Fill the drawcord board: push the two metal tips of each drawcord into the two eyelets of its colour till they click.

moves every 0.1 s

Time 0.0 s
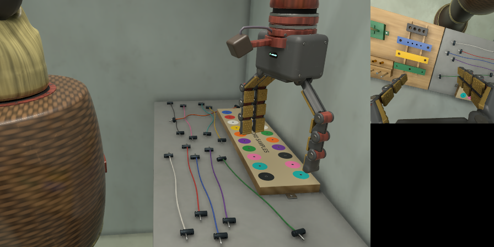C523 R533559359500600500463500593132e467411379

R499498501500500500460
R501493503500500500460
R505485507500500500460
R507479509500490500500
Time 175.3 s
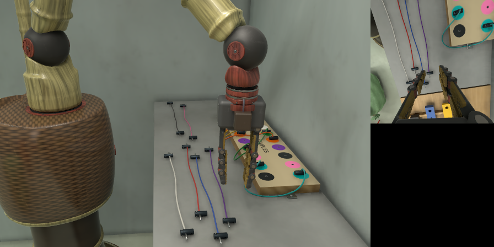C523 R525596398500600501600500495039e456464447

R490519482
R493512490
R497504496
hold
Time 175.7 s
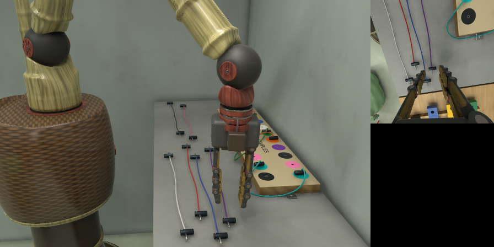C523 R522603393500600501600500495039e457468443

hold
hold
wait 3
R498510504500496500500
R498521506500492500500
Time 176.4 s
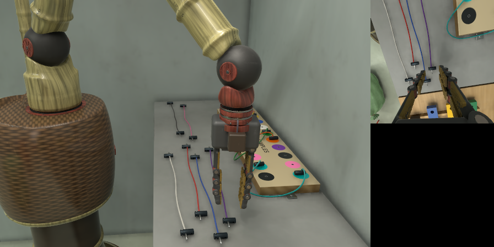C523 R522604393500600500600500496039e457469443

R498526506500493500500
R500520502
R499513501
R498509501
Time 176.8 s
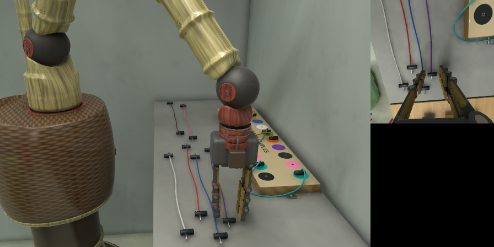C523 R522613394500600500600500502039e460473441

R498504500
hold
R499498500
R499497501500499500487
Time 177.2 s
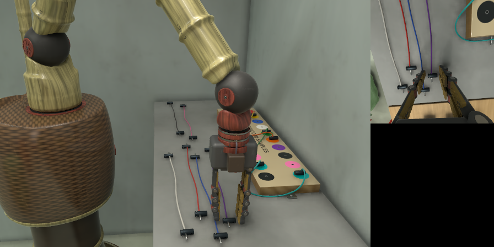C523 R522615394500600500600500502039e461474441

hold
hold
hold
hold
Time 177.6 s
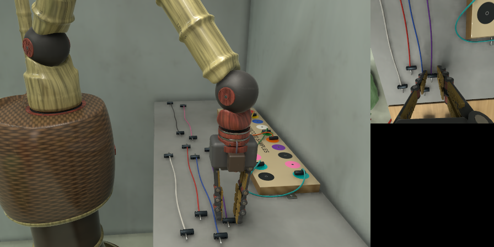C523 R522615394500600500600500503028e461474441

hold
R499499500501500500500
R499498499507500500500
R499498498513501501500
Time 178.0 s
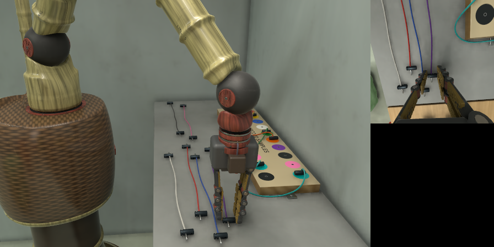C523 R522614394500600506600500503028e461475440

R499498496517501501500
R499497497516500500500
R499492498512499499500
R499486500507500500500
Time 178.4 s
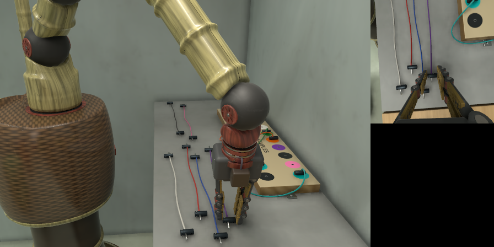C523 R522613393499597525600500503028e461481432

R499478501503500500500
R499474501502500500500
R499479500
hold
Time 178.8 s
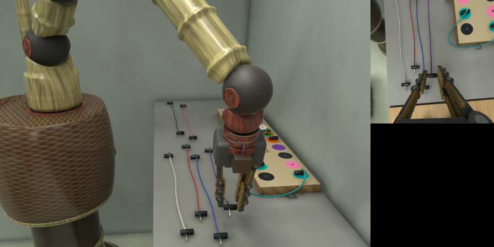C523 R522605393499596528600500503028e459478432

hold
hold
hold
R498487505
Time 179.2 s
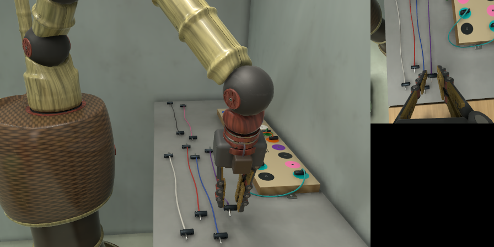C523 R522605393499596528600500503028e459478432

R498473510
R498454518502502500500
R499444527505504500500
R501446541507506500500
